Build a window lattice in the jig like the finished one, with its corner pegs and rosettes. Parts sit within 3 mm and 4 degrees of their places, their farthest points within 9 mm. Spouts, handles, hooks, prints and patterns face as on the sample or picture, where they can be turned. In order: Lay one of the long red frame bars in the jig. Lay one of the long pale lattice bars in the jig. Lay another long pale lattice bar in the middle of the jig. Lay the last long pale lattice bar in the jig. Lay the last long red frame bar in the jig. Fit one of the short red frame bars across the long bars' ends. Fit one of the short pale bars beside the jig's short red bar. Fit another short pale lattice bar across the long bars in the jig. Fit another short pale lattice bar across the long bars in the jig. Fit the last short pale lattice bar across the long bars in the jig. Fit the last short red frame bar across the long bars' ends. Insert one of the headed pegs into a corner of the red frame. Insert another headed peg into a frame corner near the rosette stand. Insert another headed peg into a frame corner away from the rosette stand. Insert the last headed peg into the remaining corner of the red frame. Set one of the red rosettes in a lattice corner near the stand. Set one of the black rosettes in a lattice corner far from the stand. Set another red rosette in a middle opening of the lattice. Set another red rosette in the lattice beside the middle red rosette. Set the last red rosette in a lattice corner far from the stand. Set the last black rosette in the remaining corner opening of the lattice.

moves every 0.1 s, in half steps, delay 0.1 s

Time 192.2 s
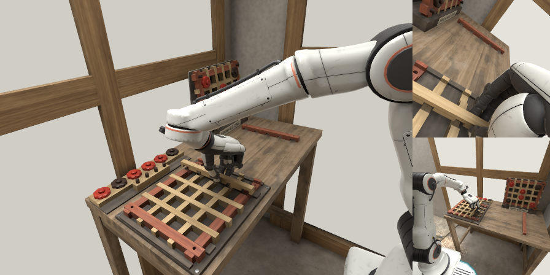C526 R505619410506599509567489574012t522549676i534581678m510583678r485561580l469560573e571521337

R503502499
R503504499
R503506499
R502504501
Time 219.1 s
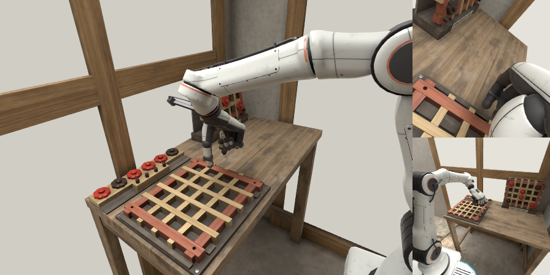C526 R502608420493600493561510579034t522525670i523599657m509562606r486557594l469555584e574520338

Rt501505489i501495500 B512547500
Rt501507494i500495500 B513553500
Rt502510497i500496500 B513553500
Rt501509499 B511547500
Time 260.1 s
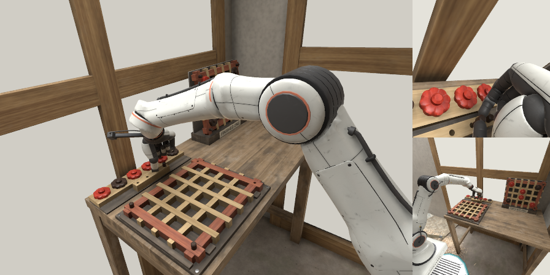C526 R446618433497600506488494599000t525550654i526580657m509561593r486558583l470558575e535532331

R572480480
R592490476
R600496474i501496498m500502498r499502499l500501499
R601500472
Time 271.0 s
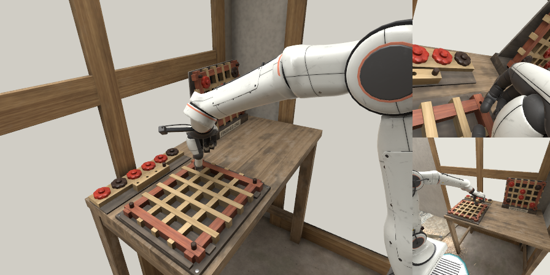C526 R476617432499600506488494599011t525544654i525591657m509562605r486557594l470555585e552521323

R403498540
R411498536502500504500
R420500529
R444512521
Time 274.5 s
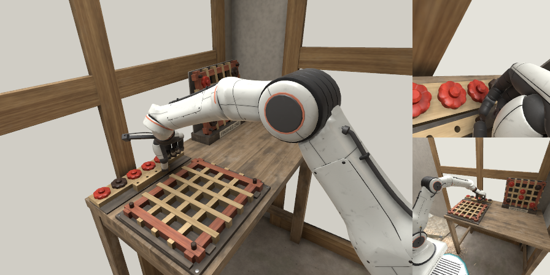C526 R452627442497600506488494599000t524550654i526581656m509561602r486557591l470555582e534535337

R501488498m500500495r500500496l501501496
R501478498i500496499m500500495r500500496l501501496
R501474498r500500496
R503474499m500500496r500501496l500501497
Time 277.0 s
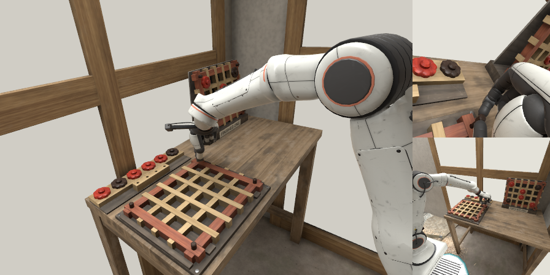C526 R484621446496599511487488599000t524550654i526581657m509563589r486560580l469559572e553523329

hold
R501500498
hold
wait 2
R503500499
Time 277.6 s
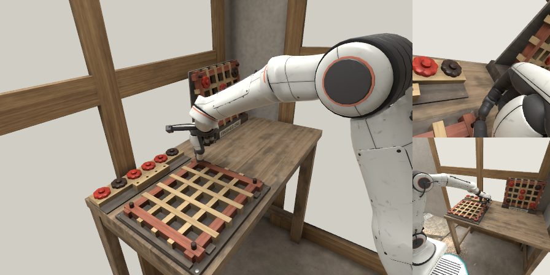C526 R484621446496599511487488598000t524551654i526581657m509563589r486560580l469559572e553523329

R503502499
R501504498
hold
R501502498
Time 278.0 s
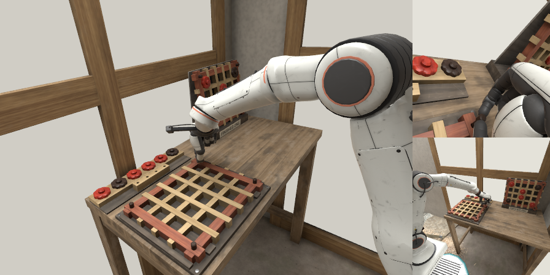C526 R484621446496599511487488598000t524551654i526581657m509563589r486560580l469559572e553523329

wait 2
Rt500502500i500498499
Rt500500501i500499500
Rt500499500i500501500
Rt500498500i500502500
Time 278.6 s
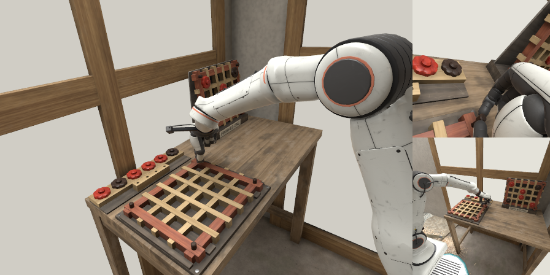C526 R484622446496599511487488599002t524550654i526582657m509563589r486560580l469559572e553523329

Rt500498499i500502499
Rt500497500i499503500
Rt500495500i499506500m500499506r500500504l501498505
Rt500497500m500499508r500498505l500498504
Rt501498501i500503500m500500508r501496507l501497508
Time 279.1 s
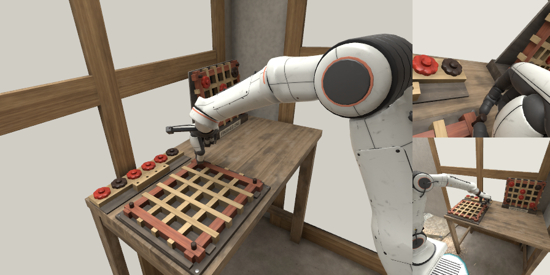C526 R484622446496599511487488599009t524545654i525588657m509562594r486559583l469557575e553523329

Rm500500509r500498508l500499505
Rt500500501m500500508
Rm500500503r499501505l501500502
R501492498m500500503r500500503l501500502
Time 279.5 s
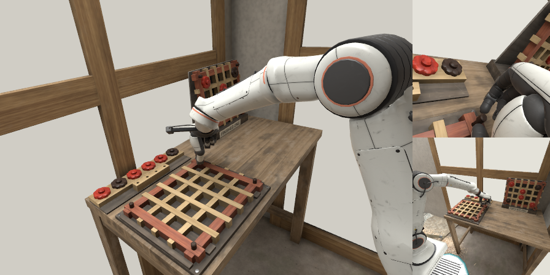C526 R484622446496599511487488599010t524544655i525589657m509562603r486557590l469556580e553523329

R501482498r500500503l501500502
R502474501498500499500t500505500i500495500l501499503
R502472501492500497500
R500478500489500498500i500495500
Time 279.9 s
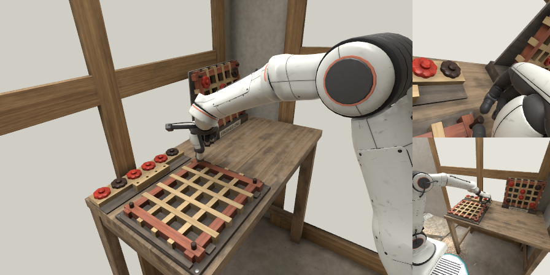C526 R484618446496599510487489599006t524547655i525587657m509562605r486557594l470555584e553523329

R498488499t500503500i501495500
Ri501495500
Rt500503500i501495500
R503500499t500504500i500495500
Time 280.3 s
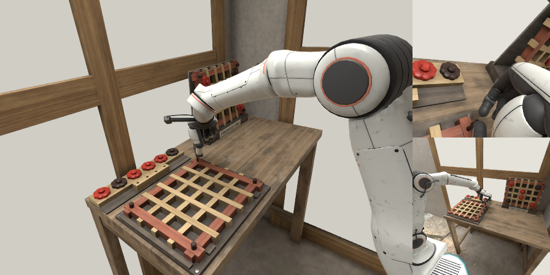C526 R484616446497600506487493599000t524551655i526580657m509562605r486557594l470555584e553523329

Rt500504500i500495500
R501504498t500504500i500495500
R501508498t500504499
R501510498t500505499
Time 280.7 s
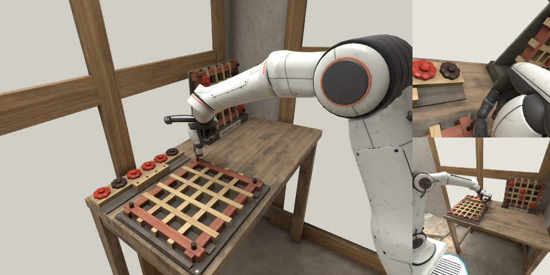C526 R484617446497600506487493599000t524555655i526575657m509562605r486557594l470555584e552524330

R504516498t501503498i501496498r500500499
R504520498t502510494i502489494m500500496r500500496l500501497
R504526498t503517491i504483490m500499495l501500496
R504530498t503519490i504482490r500500496l501501496
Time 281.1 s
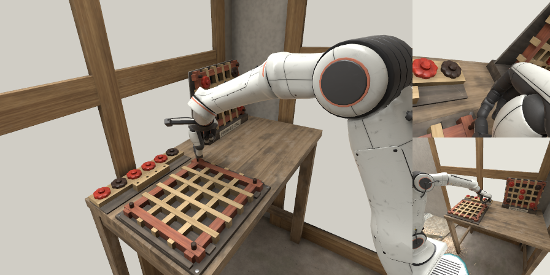C526 R484619446497600507487493599000t525557653i527573655m509562603r486557592l470556583e552524330

R504534498t503518491m500500495r500500496l501501496
R503536499m500500495r500500496
R504538498r500501496l500501497
R502534497m500500496r500501496l500501497
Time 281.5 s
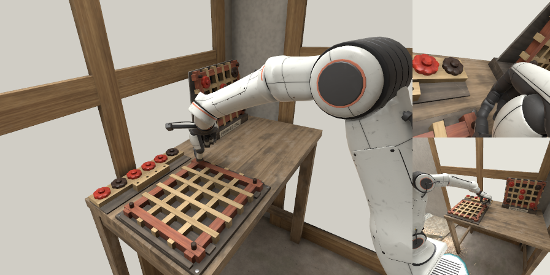C526 R484623447496600507487493599000t524557653i527572654m510561596r486557587l470557578e552524331

R502532494i503484491m500500496r500501496l500501497
Rm500500496r500501496l500501497
R507532497m500501496r499501497l500501497
Rr499501497l500501498
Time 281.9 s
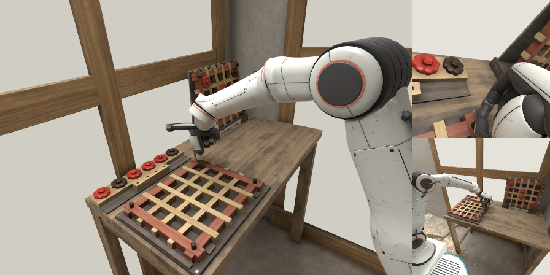C526 R484623447496600507487493599000t524557653i528572654m510561592r486558582l469558574e552524331

R504532500m499502498r499502498l500501498
R502532501l500501499
R503532499m500501499r500502499
R502532497r500502499
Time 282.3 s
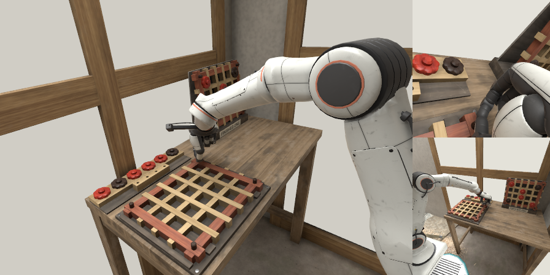C526 R484623447496600507487493599000t524557653i528572654m509563590r485560580l469559572e551525332

hold
hold
R505510496t503517491i503485491
R505488496t503516491i503486491
R502470497t502514492i503488492m500501498r500501498l500500499
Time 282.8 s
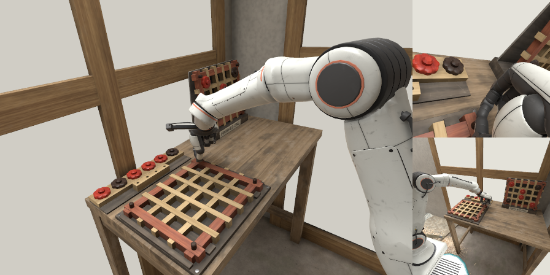C526 R484622447497600506487494599000t524557653i527572654m510564589r486561579l469560572e552524331

R500458500t502509494i503493495m500501496r500501497l500501497
R500470500t501504497i502497498r500501497
Rt500499499i501502500m500501496r500501497l500501498
Rt499496501i497504502m500501500r500501500l500500501
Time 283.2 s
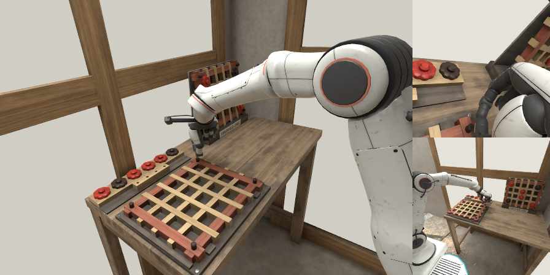C526 R484616447497600506487493599000t525557653i530573654m510565585r486562576l468561569e553524330

Rm500499505r500499504l501498504
R499498497i500502501m500498507r500499503l500499502
R483498486t500496501i499505501m499499508r500499502l502496504
R461498475t500490501i498513501m499499508r500498506l501498505
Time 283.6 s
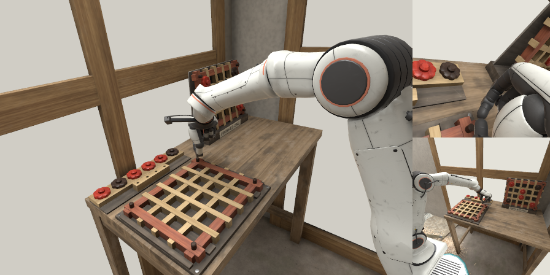C526 R483617446497600506487493599000t524553654i528577656m509563591r486561579l468559572e552524330

R437498465t500486501i497517500m499501510r500495511l502496509
R423498458i498513500m500500509r500497512l501499510
R411498453m500499508l501499507
R407500448t500499500m500498505r500500503
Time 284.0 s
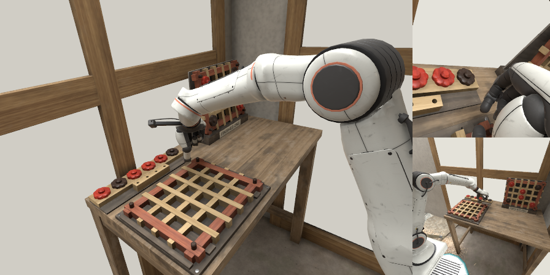C526 R469617439497600506488493599017t524540655i525593657m509564602r486557591l470555582e545526329

R406500447i499500500m500499502r499500502l501500502
R406500447500500500500m500500501
R408498451i500499500
R406498450i500499500
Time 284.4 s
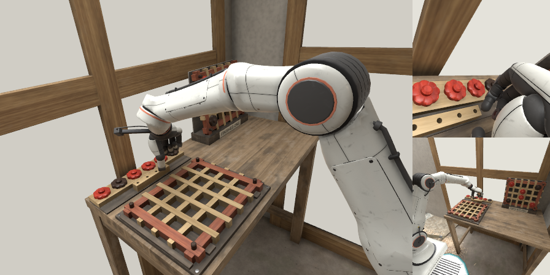C526 R445617426498600506488493599017t524540654i524594657m509562605r485557594l470555585e535530328

R406500450
R406500450
R406500450t500501500
R409500449
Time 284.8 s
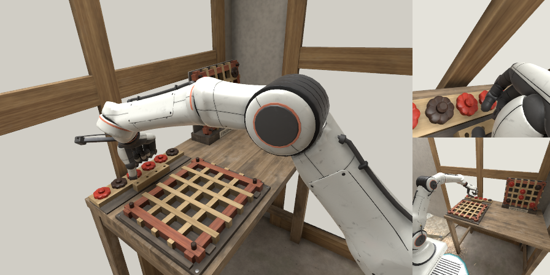C526 R426617417498600506488493599017t524540654i524594657m509562605r485557594l470555585e522539328

R414500452
R423500458
R447512471
R472522484
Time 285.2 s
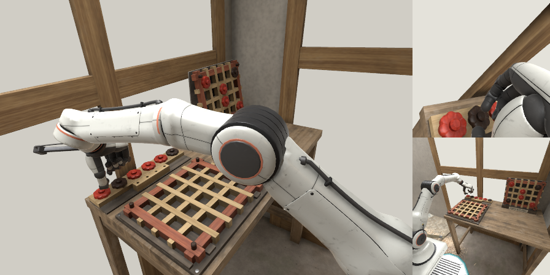C526 R408618407498600506488493599016t524541655i524594657m509562605r485557594l470555585e511550327

R492516495499500502500
hold
R503496502
hold
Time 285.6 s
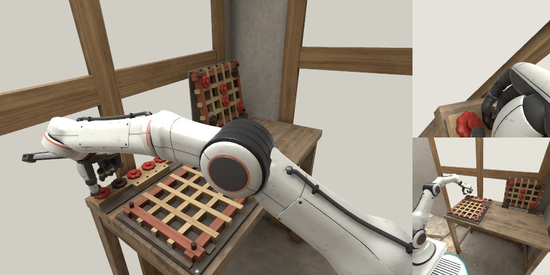C526 R405621406498600506488494599016t524541655i524594657m509562605r485557594l470555585e510551327

R502500501
R500512500498500499500
R500526500
R502530501
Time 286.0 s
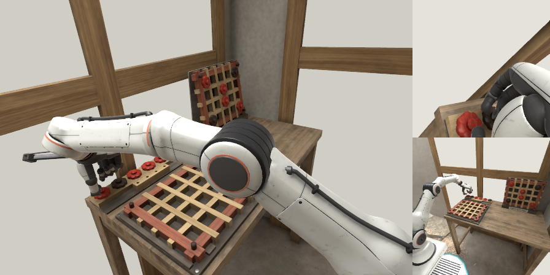C526 R405623406498600505488495599016t524541655i524594657m509562605r485557594l470555585e509553327

R502522501
R502510501
R503502499
hold
